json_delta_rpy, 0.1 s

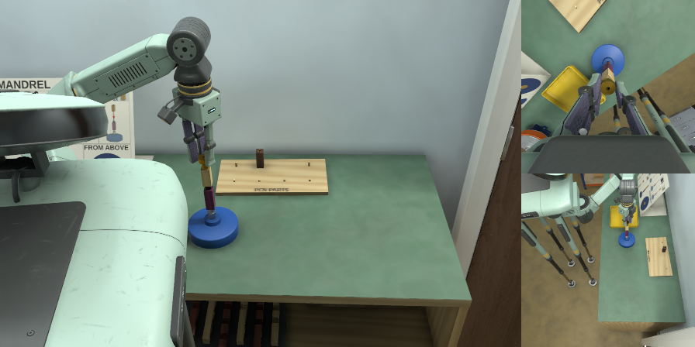R 495 -196 218, 0 0 -100, -75 -66 0, 23. Base. Camera -387 -277 830, 80 -3 -61, -7 -100 -4

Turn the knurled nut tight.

{"arm": {"rotation": {"roll": 0.0, "pitch": 0.0, "yaw": -10.8}, "grip": 0.00}}
